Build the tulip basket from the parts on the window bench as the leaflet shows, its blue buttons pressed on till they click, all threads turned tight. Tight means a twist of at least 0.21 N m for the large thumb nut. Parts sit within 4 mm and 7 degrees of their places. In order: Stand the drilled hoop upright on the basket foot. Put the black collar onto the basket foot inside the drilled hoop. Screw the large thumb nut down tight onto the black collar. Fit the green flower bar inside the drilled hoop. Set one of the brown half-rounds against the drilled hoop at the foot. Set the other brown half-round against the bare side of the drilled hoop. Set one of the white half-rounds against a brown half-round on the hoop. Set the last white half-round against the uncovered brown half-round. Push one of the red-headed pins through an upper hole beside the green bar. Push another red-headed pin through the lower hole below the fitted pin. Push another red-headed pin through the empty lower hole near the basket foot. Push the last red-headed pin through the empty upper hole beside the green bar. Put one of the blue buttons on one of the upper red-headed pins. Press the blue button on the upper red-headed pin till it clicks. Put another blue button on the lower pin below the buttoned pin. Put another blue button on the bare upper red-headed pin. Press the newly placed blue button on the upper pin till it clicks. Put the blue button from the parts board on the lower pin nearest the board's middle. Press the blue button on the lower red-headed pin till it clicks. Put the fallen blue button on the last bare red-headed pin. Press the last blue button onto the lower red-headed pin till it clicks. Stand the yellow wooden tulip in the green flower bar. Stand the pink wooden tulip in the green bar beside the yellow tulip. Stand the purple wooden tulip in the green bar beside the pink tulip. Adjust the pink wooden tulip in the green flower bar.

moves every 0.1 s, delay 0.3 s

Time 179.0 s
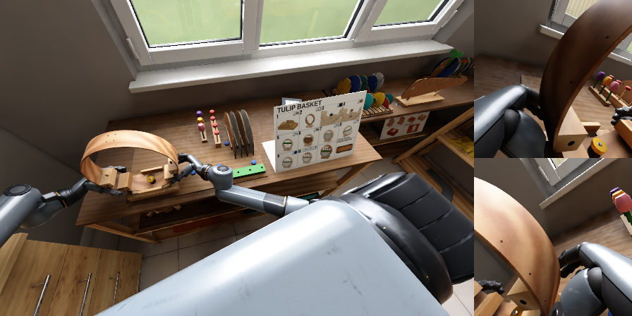C556 R439638331408533478476500597090t517494623i528599625m506600625r483600621e567615279 L389636319582554520524500403090t517507624i528401625m506400625r487460567e383575210 E475556

Lt499499499
hold
hold
Lt500501501
hold
hold
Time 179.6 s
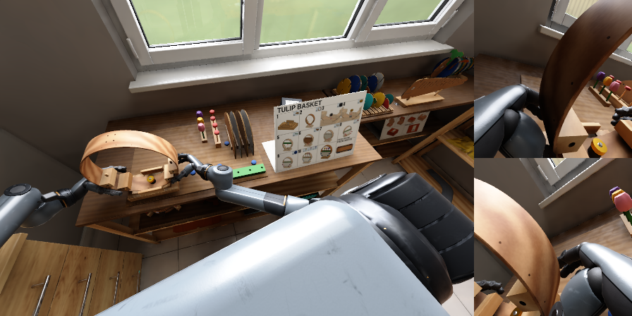C556 R439638331408532477476501597090t517494623i528599625m506600625r483600621e567615279 L389636319582554520524500403088t516505623i528401625m506400625r487460567e383575210 E475556

L500500499500499500500t501499500
L500500500
R500500501
hold
R500500501
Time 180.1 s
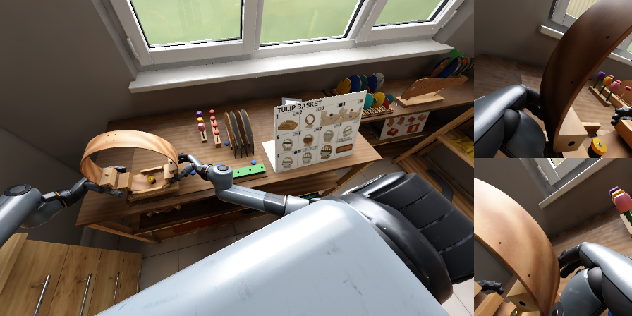C556 R439638331408532477476501597090t517494623i528599625m506600625r483600621e567615279 L389636319581554521525500403089t516506624i528401625m506400625r487460567e383575209 E475556

hold
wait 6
R500500501
L500500501
hold
hold
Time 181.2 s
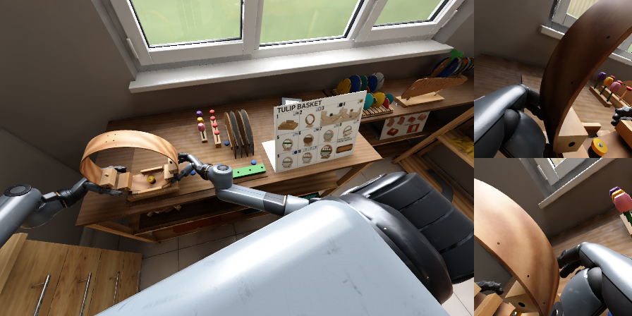C556 R439638331408532477476501597090t517494623i528599625m506600625r483600621e567615279 L389636319581554521525500403089t517506624i528401625m506400625r487460567e383575209 E475556

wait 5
R500500501
R499500502 L500500501
hold
Rt500501501
hold
hold
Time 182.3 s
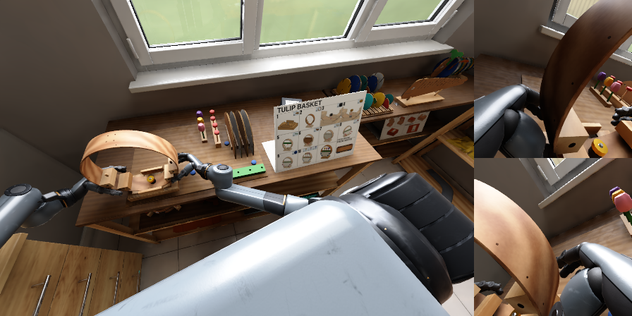C556 R439638332408532477476501597091t517493623i528599625m506600625r483600621e566615280 L389636319581554521525500403090t517507623i528401625m506400625r487460567e383575210 E475556

Rt500503501
hold
Rt500503501
Rt500503501
hold
hold
L500500501
R499500501
Rt501502500
R500500501
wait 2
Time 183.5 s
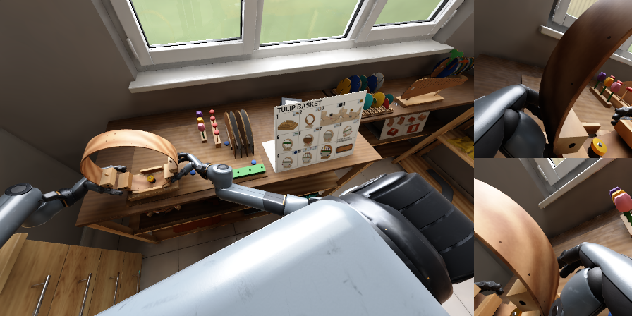C556 R438638332408532477476500597090t516494624i528599625m506600625r483600621e566615280 L389636319581554521525500403090t517507623i528401625m506400625r487460567e383575210 E475556

hold
Rt501500500 Lt500499500
Rt501499500
hold
Rt500499500 Lt500499500
Lt500498501
Lt500497501
Rt499500500 Lt501497501
Lt501497501
R500500500 L500499500
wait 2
Lt500499500
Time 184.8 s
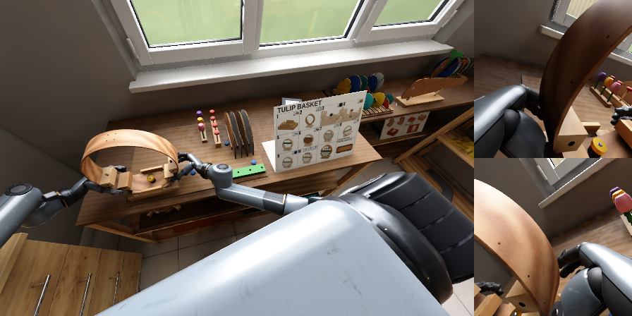C556 R439638332408532477476501597090t517493623i528599625m506600625r483600621e566615280 L389636319581554521525500403087t517504624i528401625m506400625r487460567e383575210 E475556

hold
Lt500500499
R500500501 Lt500501500
Lt500502500
R500500501 Lt500502500
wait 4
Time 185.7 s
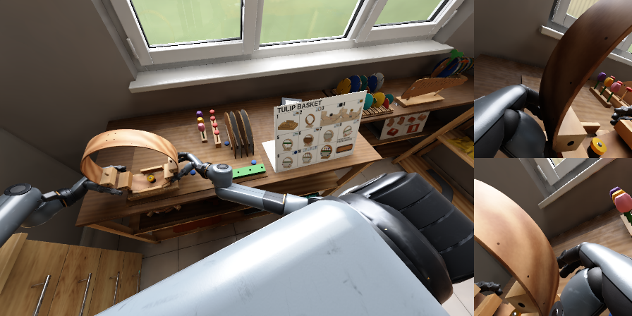C556 R438638333408532477476501597090t517493623i528599625m506600625r483600621e566615280 L389636319581554521525500403090t517507624i528401625m506400625r487460567e383575210 E475556

Rt501501500
hold
hold
R500500501
hold
hold
Lt501500500
Rt500501501
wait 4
R499500501
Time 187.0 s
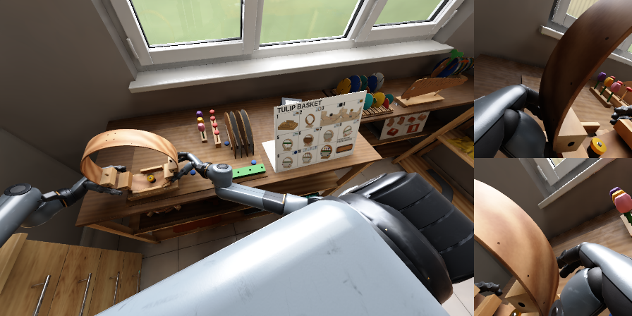C556 R438638333408532477476500597091t517493624i528599625m506600625r483600621e566615280 L389636319581554521525500403090t517507624i528401625m506400625r487460567e383575210 E475556

Lt500499501
R499500501t500503501
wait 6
L499500501
R499500501t500501500 Lt499500500
hold
R500500501t501501500 L500500501t499500500
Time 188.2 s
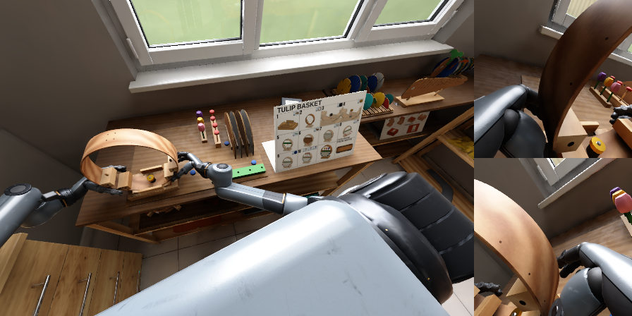C556 R438638333408532477476500597089t517494624i528599625m506600625r483600621e566615281 L389636319581554521525500403089t517506624i528401625m506400625r487460567e383575210 E475556

hold
Rt501501500
hold
hold
Lt501500501
hold
hold
R500500501t500499500
hold
R500500501
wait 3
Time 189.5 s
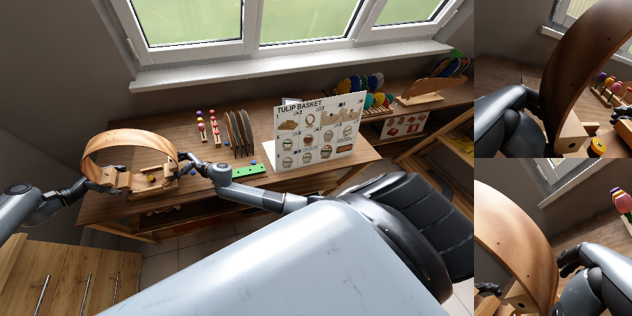C556 R438638334408532477476501597091t517493623i528599625m506600625r483600621e566615281 L389636320581554521525500403090t517507623i528401625m506400625r487460567e383575210 E475556

Rt500502501
hold
Lt500499501
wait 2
Rt500502500
hold
R499500501t500502500
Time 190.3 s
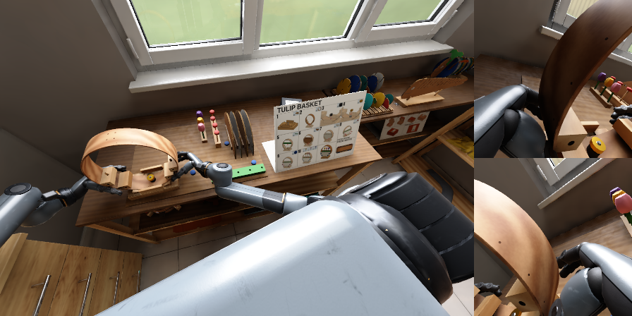C556 R438638334408532477476500597090t517493624i528599625m506600625r483600621e566615281 L389636320581554521525500403090t517507624i528401625m506400625r487460567e383575210 E475556

R499500502
Lt500498501
Rt501500500
hold
hold
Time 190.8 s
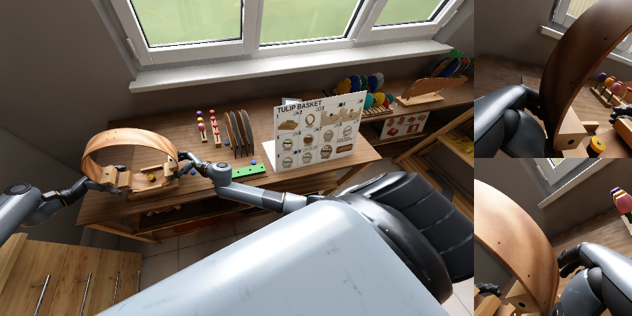C556 R438638334408532477476500597089t517495624i528599625m506600625r483600621e566615282 L389636320581554521525500403089t517506624i528401625m506400625r487460567e383575210 E475556

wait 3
Rt500495499i500505499m500505500r500505500 Lt500506498i501495499m500495499
Rt500494499 Lt501507498
Rt500494499
Rt500499500i500501500 Lt500502499m500498500
hold
Lt499500500
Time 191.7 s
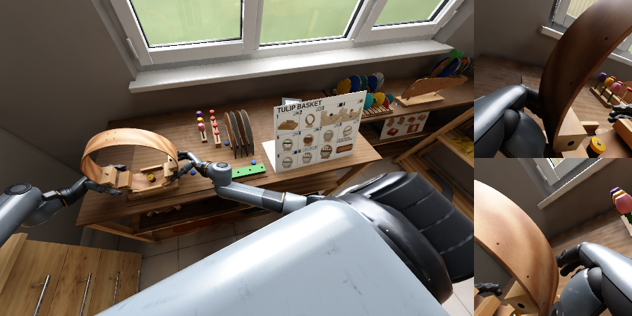C556 R438638334408532477476501597096t517488622i529604624m506605625r482605621e565615281 L389636320581554521525500403096t517511622i529396624m506396624r487460567e383575210 E475556

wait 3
Lt500499500
Rt500501500
hold
hold
Rt500502501
Rt500503501
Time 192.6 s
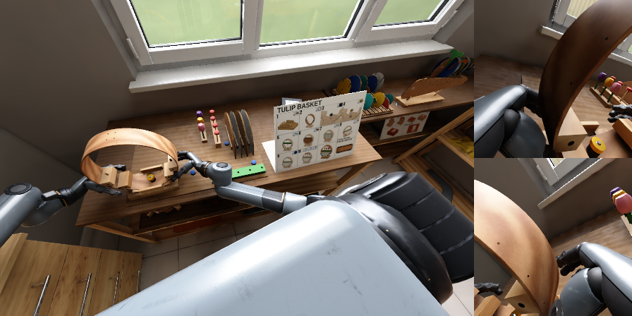C556 R438638334408532477476501597096t517488622i529604624m506605625r482605621e565615281 L389636320581554521525500403096t517511622i529395624m506395624r487460567e383575210 E475556

hold
R503499500 L499499499
R507498499t500499500 L496497496
R514496500 L490492493
R520493503t500499500 L483488493
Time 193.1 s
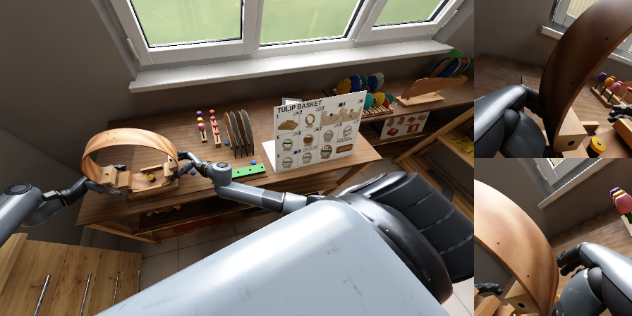C556 R439638334408532477476501597096t517491623i529604624m506605625r482605621e566615281 L389636320581554521525500403096t517511622i529395624m506395624r487460567e383575210 E475556

R523492505 L478486494
R523492506 L479485495e497492501
R518494505 L484488497e497492502
R509497502 L492495498
hold
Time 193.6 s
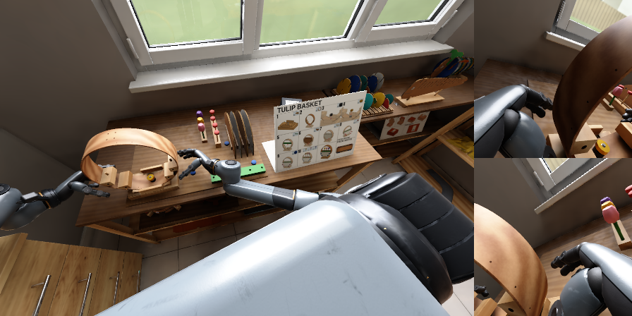C556 R449635336408533477476501597096t517489623i529604624m506605625r482605621e576611283 L380630316581554521525500403096t517511622i529395624m506395624r487460567e382572209 E475556

hold
hold
hold
hold
hold
hold
